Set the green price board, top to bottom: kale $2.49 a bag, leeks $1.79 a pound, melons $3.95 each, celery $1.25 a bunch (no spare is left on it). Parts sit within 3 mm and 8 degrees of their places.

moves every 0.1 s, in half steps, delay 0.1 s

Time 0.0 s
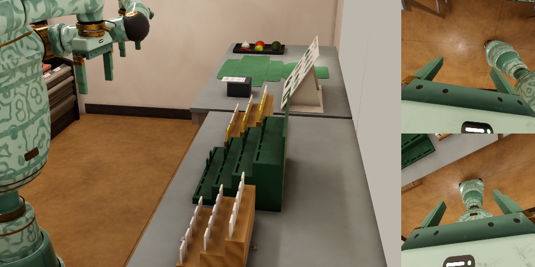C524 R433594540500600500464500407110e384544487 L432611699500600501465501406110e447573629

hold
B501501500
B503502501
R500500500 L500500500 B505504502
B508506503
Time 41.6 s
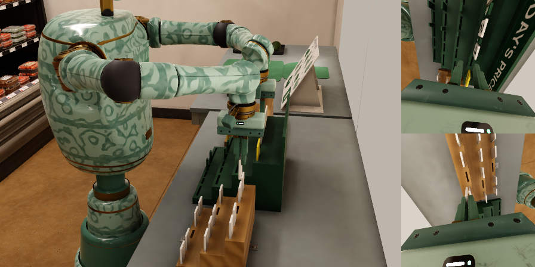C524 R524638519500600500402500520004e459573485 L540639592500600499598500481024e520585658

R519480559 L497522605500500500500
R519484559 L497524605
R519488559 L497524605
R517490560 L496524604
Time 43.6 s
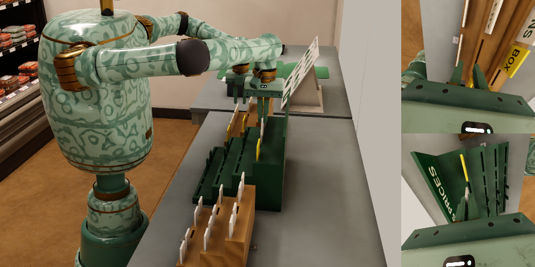C524 R545638581500600499402500520004e493573531 L537664704500600499598500481024e478590739

R498540501 L496524599
R500526500 L497528597500500500500
R499514498 L496530590
L496532571
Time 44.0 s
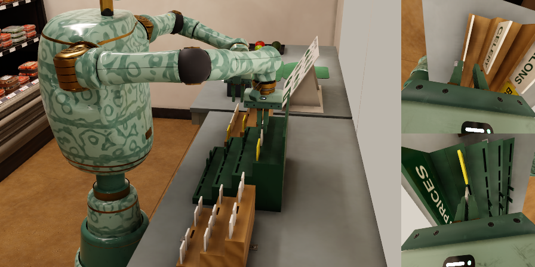C524 R545645581500600499402500520004e494579532 L536670725500600499598499481024e471590742

L498530547
L498524523
L499516507
L500508500
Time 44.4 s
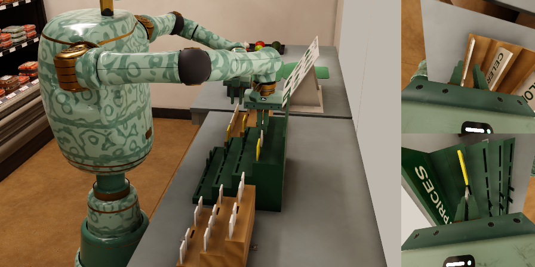C524 R545646581500600499402500520004e494579531 L536676734500600499598499481024e470591742

hold
hold
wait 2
R495502503 L499510498501500502500
R490506502 L501520497
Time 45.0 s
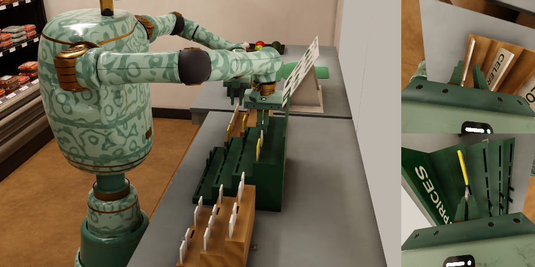C524 R545646581500600499402500520004e494579531 L536677734501600499598499482024e471591742

R492510502 L502528499
R496510500 L498528501
R498510501 L497522499
R500510500 L499514498
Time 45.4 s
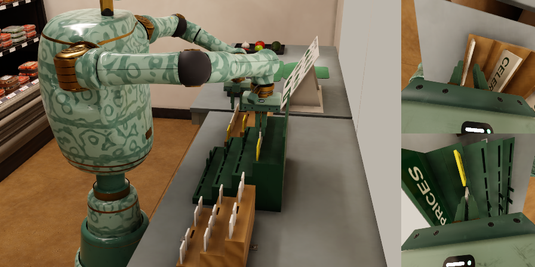C524 R544648581500600499402500520004e494580531 L536683734500600499598500482024e473593741

R499512498
R499514498 L500502500502500499476
R500510500
R500506500
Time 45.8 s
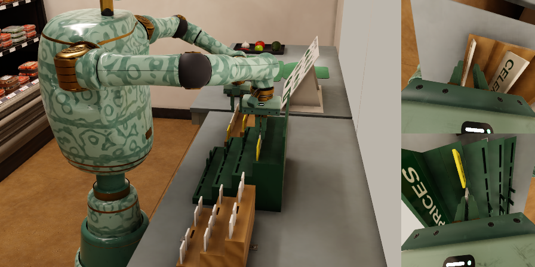C524 R544650581500600499402500520004e494582531 L536685734500600500598500482024e474594740

hold
hold
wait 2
R497500499498500501520 L500494500
L500490500
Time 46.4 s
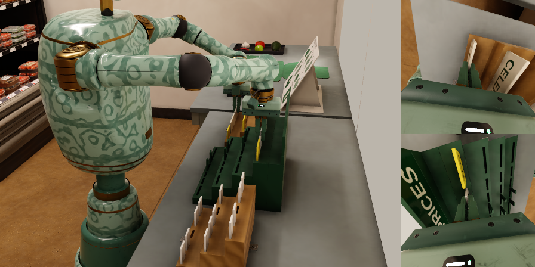C524 R544651581500600499402500520004e494582531 L536685734500600500598500482004e474594740

R500496500500500500500 L500480500
R500488500 L498470501
R497472499 L498456501
R494458496 L498444496
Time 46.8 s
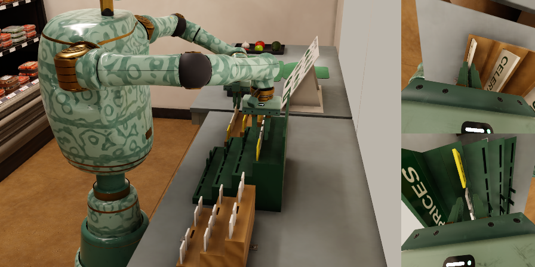C524 R544650581500600499402500520024e494581531 L536680734500600500598500482004e472592741

R483452488 L500432487
R471454476 L501428469
R459474464 L501438437
R449498458 L503454408
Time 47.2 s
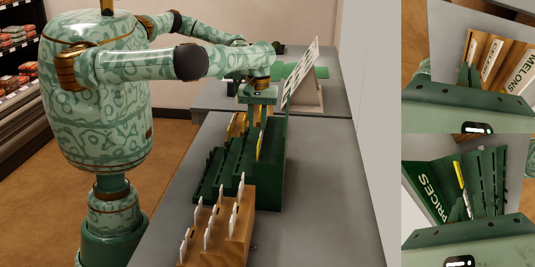C524 R539640578500600499402501520024e492575527 L536665729500600500598500481004e469589743

R448518456 L505468394
R450526459 L504476392
R452532463 L504482392
R452536463 L503484390e552506473
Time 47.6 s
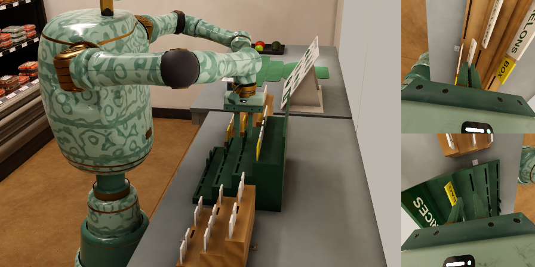C524 R528644569500600499402500520024e486575514 L537659707500600500598501481004e474590741

R453536462 L503488390e556504469
R455538461 L505488389e557504466
R456540463 L503488390497500499500
R456538463 L503486390
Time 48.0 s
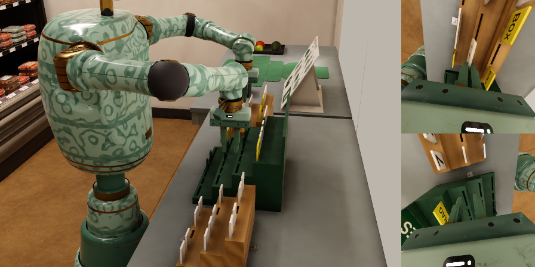C524 R518653561500600499402500520024e481579504 L538656683499600500598501481004e486591734

R454538464 L503488390
R454538464 L504488392
R457540465 L504490392
R457542465 L504492392
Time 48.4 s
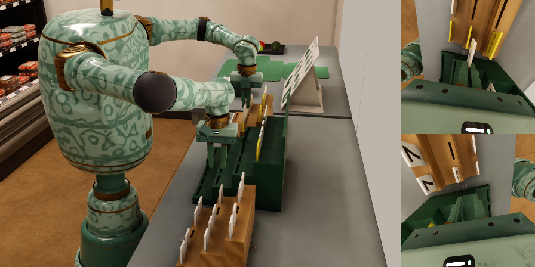C524 R509661553500600499402500520024e474584496 L539654659499600500598501481004e500593722

R458544467 L504496401
R459544469 L502502415
R465542472 L501512442
R473540480 L500518467
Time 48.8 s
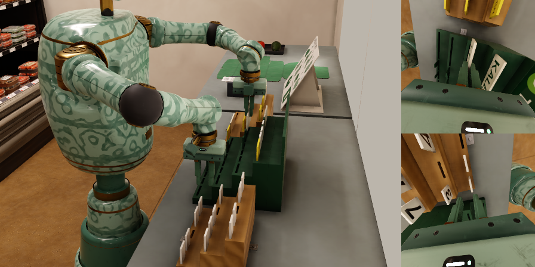C524 R500671546499600499402500520024e467588490 L540654639499600500598501481004e511595706

R484530490 L499516485
R495520498502500499500 L499510498
hold
L498500501
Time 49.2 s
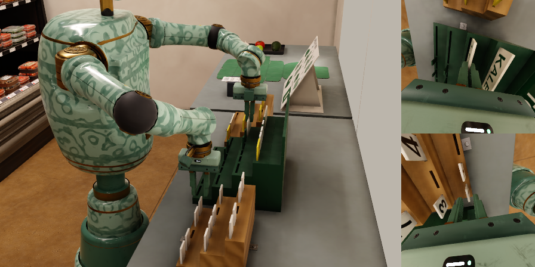C524 R497677544499600500402500520024e464592488 L540657636499600499598501481004e512597702

hold
R500500500 L500500500
hold
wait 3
R499510498498500501500 L494502501
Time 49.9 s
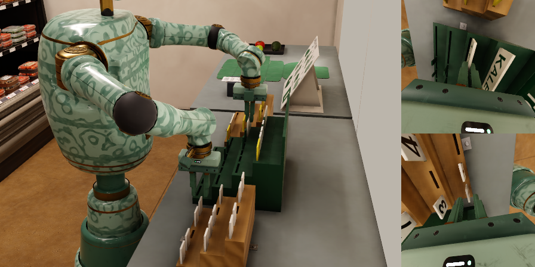C524 R497677544500600500402500520024e464592487 L540657636499600499598501481004e512597702

R499522498 L491504500502500499500
R499528498 L494506501
R497530499 L497508499
R498524501 L497510499
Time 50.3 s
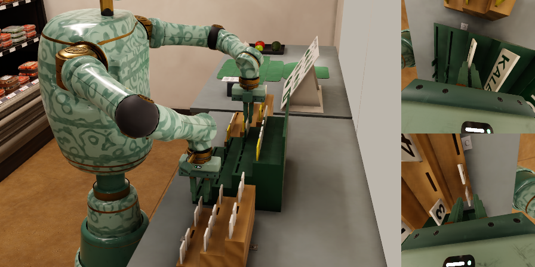C524 R497682543499600499402499520024e464595488 L539658636499600500598501481004e512597702

R500514500 L498510501
R500506500 L498512501
R500502500500500500476 L498514501
L500512500
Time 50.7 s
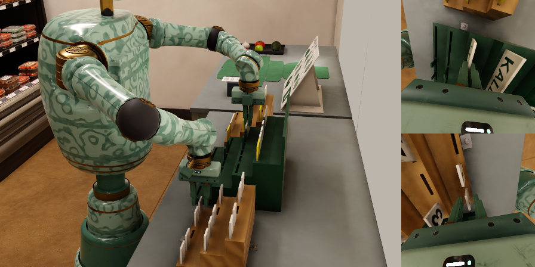C524 R497685543499600499402499520024e465597489 L539661636499600500598501481004e512599702

L500508500
hold
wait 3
R498496501 L498500501501500502520
R498490501
